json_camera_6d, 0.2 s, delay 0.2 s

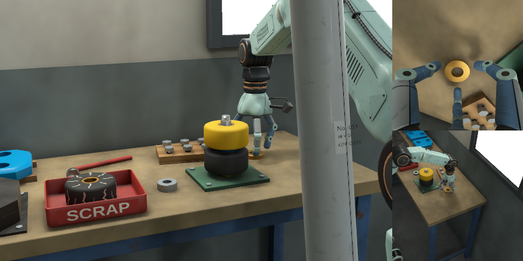R 156 43 1196, 1 97 24, -86 13 -49, 71, tips 0 -44 146, 38 22 146, -38 22 146. Base. Camera 377, -2 -97 -25
{"arm": {"position": [0.156, 0.043, 1.196], "rotation": [0.508, 0.202, -0.837, -0.861, 0.134, -0.490], "gripper": 0.071, "thumb": [0.000, -0.044, 0.146], "index": [0.038, 0.022, 0.146], "middle": [-0.038, 0.022, 0.146]}, "base": [0.000, 0.000, 0.000]}

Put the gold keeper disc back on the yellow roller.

{"arm": {"position": [0.156, 0.057, 1.199], "rotation": [0.508, 0.204, -0.837, -0.861, 0.134, -0.490], "gripper": 0.072, "thumb": [0.000, -0.044, 0.146], "index": [0.038, 0.022, 0.146], "middle": [-0.038, 0.022, 0.146]}, "base": [0.000, 0.000, 0.000]}
